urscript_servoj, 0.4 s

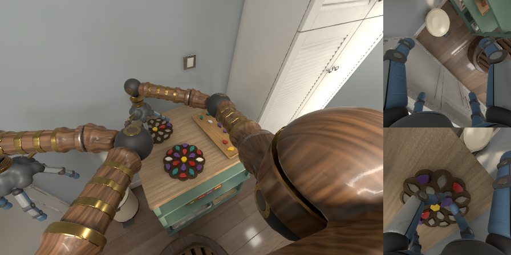R joints 29 73 -81 79 71 -95 54, 789 -140 47, 0 0 -100, 99 -12 0, 22, tips 0 -20 179, 143 0 161, 0 21 179, -143 0 160. L joints -45 79 87 116 -81 -97 20, 604 328 119, 0 0 -100, 0 -100 0, 195, tips 0 110 179, 110 0 179, 0 -110 179, -110 0 179. Torso joints 343. Base. Head -32 46. Camera 107 -44 709, 59 -37 -72, -53 -85 0
servoj([0.5126, 1.2663, -1.4187, 1.3725, 1.2399, -1.6504, 0.9405]) # right
rq_move(227) # right
set_thumb([0.000, -0.020, 0.179]) # right
set_index([0.143, 0.000, 0.161]) # right
set_middle([0.000, 0.021, 0.179]) # right
set_ring([-0.143, 0.000, 0.160]) # right
servoj([-0.7906, 1.3827, 1.5222, 2.0250, -1.4192, -1.6938, 0.3504]) # left
rq_move(0) # left
set_thumb([0.000, 0.110, 0.179]) # left
set_index([0.110, 0.000, 0.179]) # left
set_middle([0.000, -0.110, 0.179]) # left
set_ring([-0.110, 0.000, 0.179]) # left
set_torso([0.343])
set_base([0.000, 0.000, 0.0000])
set_head([-0.5574, 0.8021])

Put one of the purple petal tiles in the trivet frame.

servoj([0.5130, 1.2489, -1.4264, 1.3688, 1.2244, -1.6383, 0.9377]) # right
rq_move(246) # right
set_thumb([0.000, -0.019, 0.178]) # right
set_index([0.144, 0.000, 0.160]) # right
set_middle([0.000, 0.019, 0.178]) # right
